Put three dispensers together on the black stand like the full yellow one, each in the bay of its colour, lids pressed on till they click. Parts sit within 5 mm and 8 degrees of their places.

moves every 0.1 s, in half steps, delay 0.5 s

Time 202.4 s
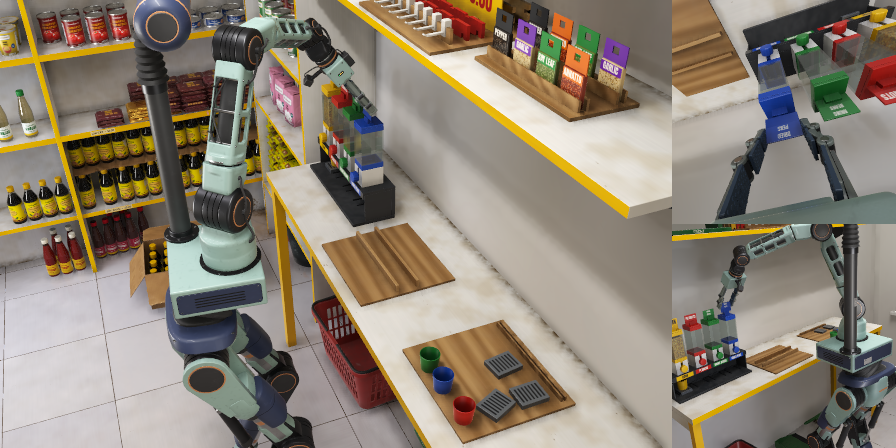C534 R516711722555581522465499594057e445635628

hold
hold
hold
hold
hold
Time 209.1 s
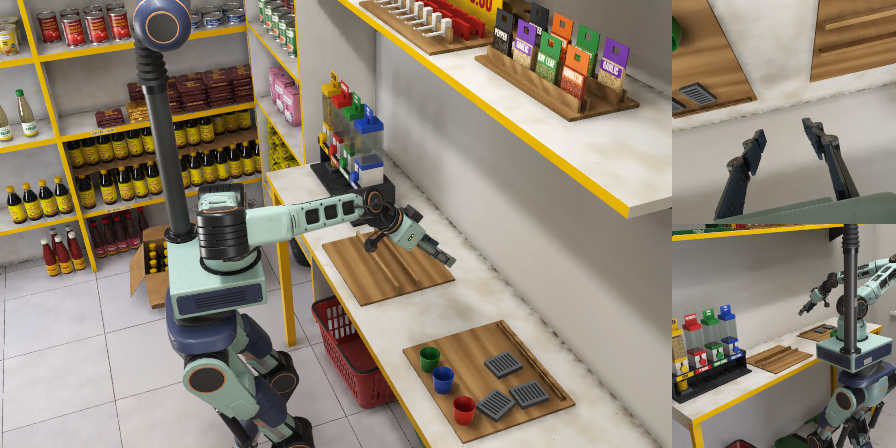C534 R558753592565570531457500590065e446683517

R547554416499500496500e507578489
R545554420500498497500
R544558421500498497500
R538558437500500497500
R526556457500500497500e512562505
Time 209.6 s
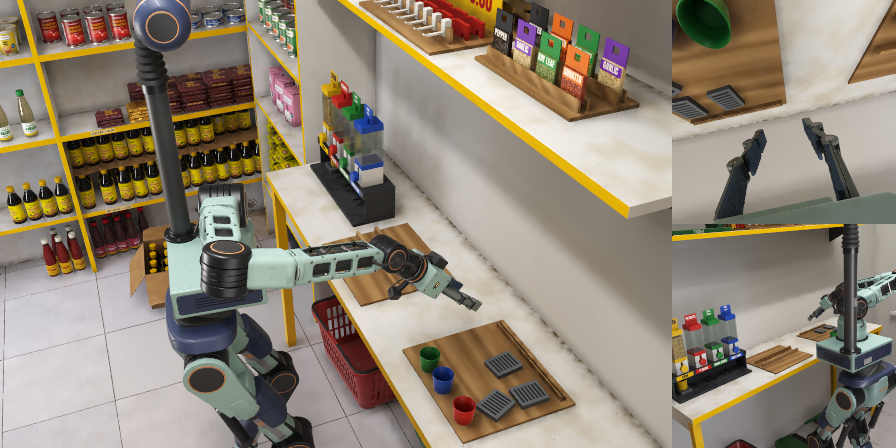C534 R570766572566568533456499590065e446701511

R515542477e504546505
R504520489e498516501
R500502497499502498500
R500498500
hold
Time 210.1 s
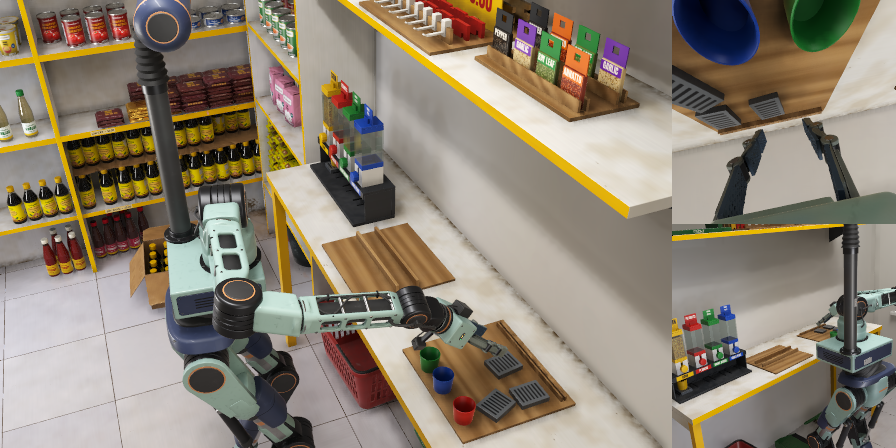C534 R582784549567565535454500589065e450723510

hold
hold
R500498500
hold
hold
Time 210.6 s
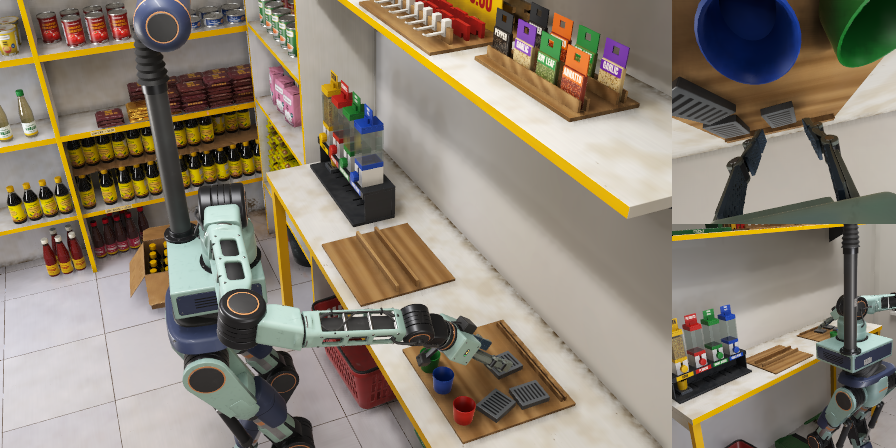C534 R584789546568564535454500589065e450729511

hold
R502514499500500503500
R503528497
R503534497500500503500
R500528500
R500514500
R500504500
